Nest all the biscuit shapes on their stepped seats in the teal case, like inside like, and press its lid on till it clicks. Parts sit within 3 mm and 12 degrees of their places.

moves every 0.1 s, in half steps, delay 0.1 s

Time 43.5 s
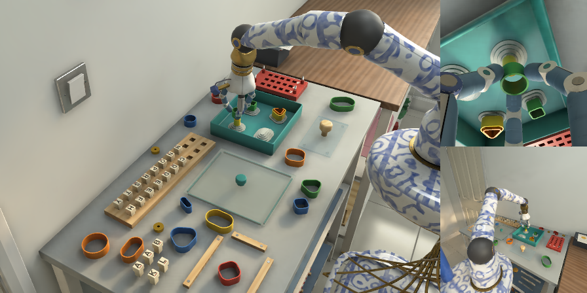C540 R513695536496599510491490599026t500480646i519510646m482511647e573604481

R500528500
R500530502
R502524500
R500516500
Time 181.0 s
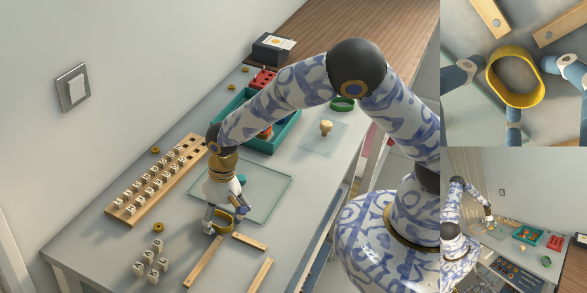C540 R500708439500600500400500502063t500461647i534520647m465520647e551588414

Rt500506500i495497500m505498500
Rt500501500i499499500m501499500
Rt500503499i495497498m504497499
hold
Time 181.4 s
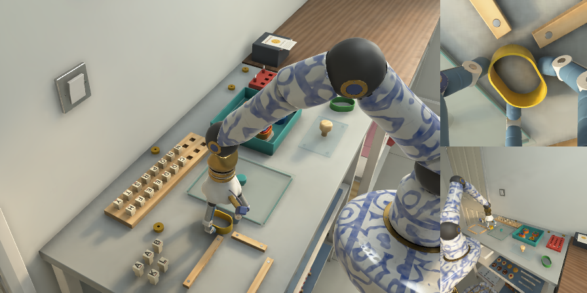C540 R500708439500600500400500502056t500464647i531518647m468518647e551588414

R502496500m505497498
R502476502500504500500
R503452510500510500500t500504499
R515434536500522500500m504498499
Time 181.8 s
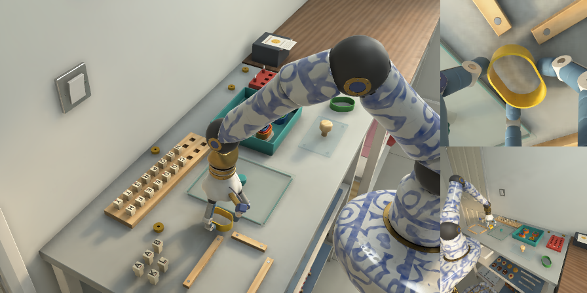C540 R501705440500600500400500504055t500465647i531518647m469518646e553587414

R527430567500536500500
R537452596500548498500
R543478611500556498500e500498532
R544494619500560500500e491508536
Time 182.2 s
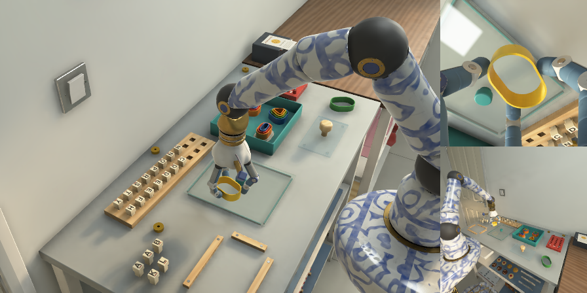C540 R507693456500600500406500533055t500465647i531518647m469518646e559581418

R546498617500564500500
R546500617500568500500
R544500617502568500500
R544500617502566500500
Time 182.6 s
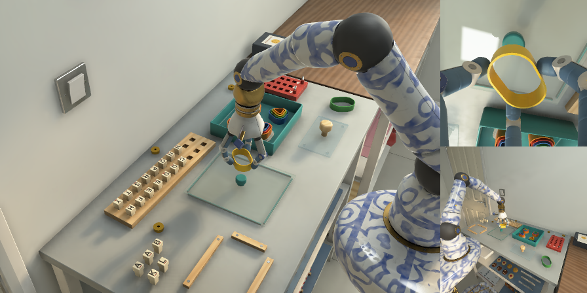C540 R516693482500600499433500574055t500465647i531518647m469518646e557583427

R546500617500564500500
R546500619500560500500e478536559
R544502617502554500500e478540561
R540504606502544500500e486538562
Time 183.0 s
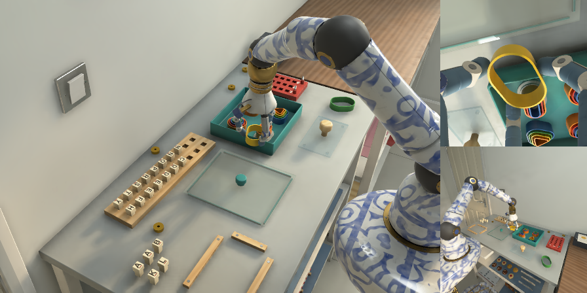C540 R526693507500600499474501597055t500465647i531518647m469518646e552590440

R536508590502534500500
R524512561502522500500
R512514533502512502500
R504510512
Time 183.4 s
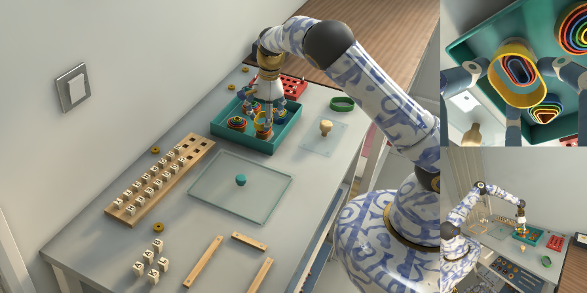C540 R533695524500600499497501600055t500465647i531518647m469518646e550598453

hold
R500500500
hold
hold
R502506500
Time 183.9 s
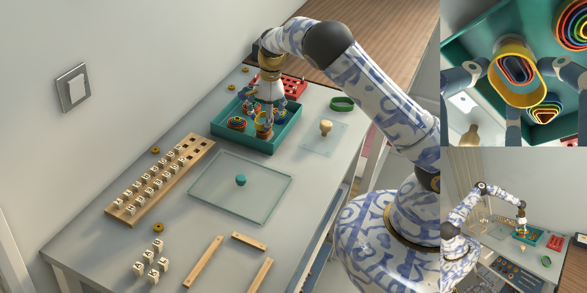C540 R533696525500600500498500600055t500465647i531518647m469518646e550598454

R506516499498500498500
R506528499
R502536500498500500500
R502534500
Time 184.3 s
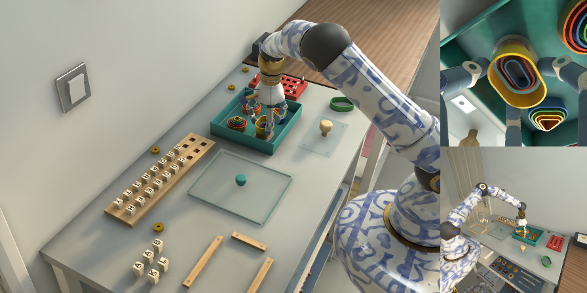C540 R534700525500600499498501600055t500465647i531518647m469518646e549600455

R500526502
R500516500
R500510500
R500506500
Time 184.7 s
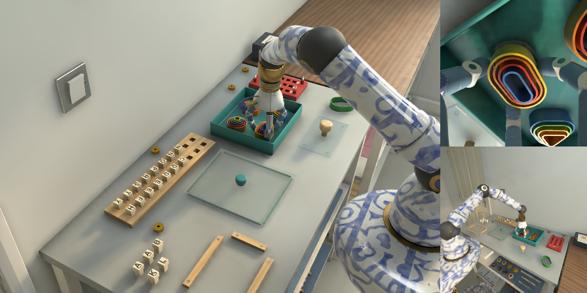C540 R534705525500600499498502600055t500465647i531518647m469518646e548603457

R500504500
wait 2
Rt500503499i497498499m503499499
Rt500501500i499499500m501500500
Rt500499500i501500500m499500500
Rt500498500i501501500m499500500
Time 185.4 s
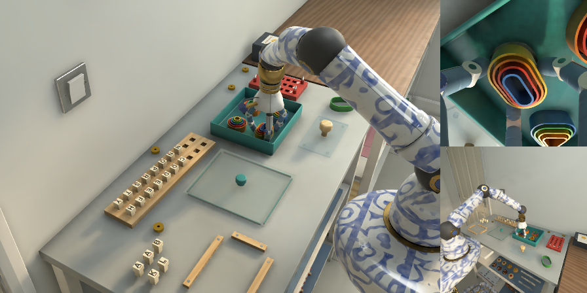C540 R534706525500600499498501600057t500464647i532518647m468518646e548603457

Rt500498500i502501500m498501500
Rt500497500i502501500m498501500
Rt500494500i505503500m495503500
hold
Rm497502500
hold
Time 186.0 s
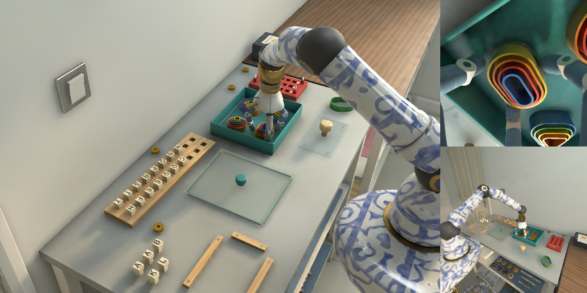C540 R534706525500600499498501600067t500458647i536521647m464520646e548603457

R500496500
R500474500
R504452503
R526452515500506500500
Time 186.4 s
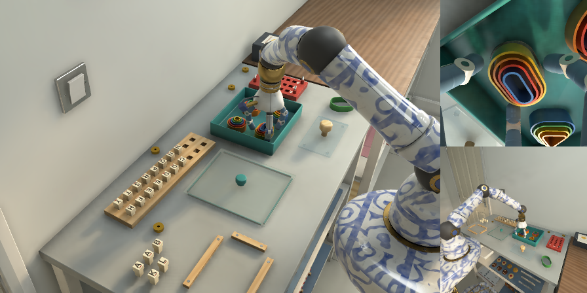C540 R534704525500600499498501600069t500457647i537521647m463521646e549602457

R553466531500516500500e516490514
R583482552500528500500e521502534
R606492567500538500500e527510551
R617498573500548500500
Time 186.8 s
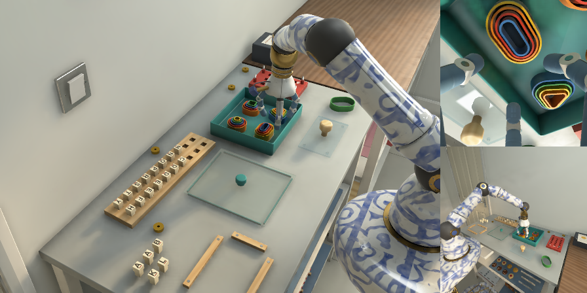C540 R544696532500600499510501600069t500457647i537521647m463521646e553599460

R616500571500554498500
R616500571502556498500
R614500572502556500500
R616500571502554500500
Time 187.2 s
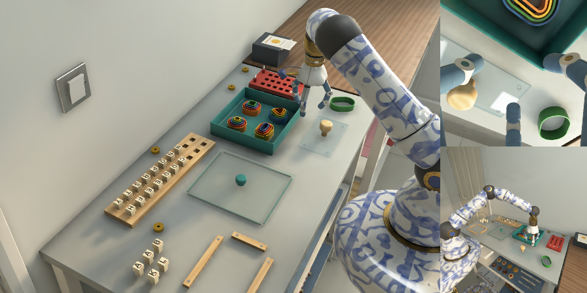C540 R570696548500600499547501588069t500457647i537521647m463521646e561604474

R614502570502550500500e551542566
R605510565502542500500
R590518557502532500500
R559526537502520500500
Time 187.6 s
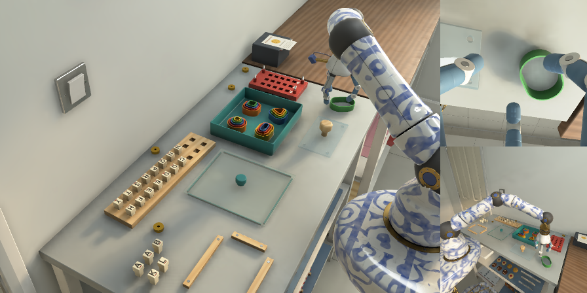C540 R594697563500600499576501565069t500457647i537521647m463521646e572613488

R529528518502510500500
R509518507
hold
hold
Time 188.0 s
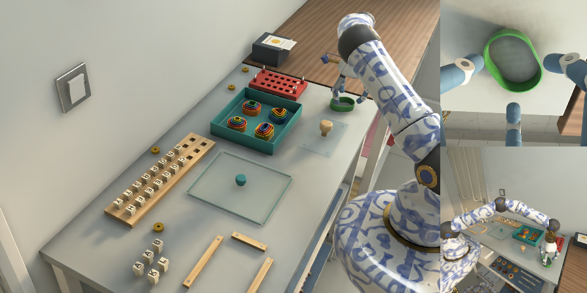C540 R603702568500600499582501557069t500457647i537521647m463521646e579618494

hold
R496502499t500497500i502501500m498502500
R492506497t500496500i503502500m497502500
R492514497i503502500
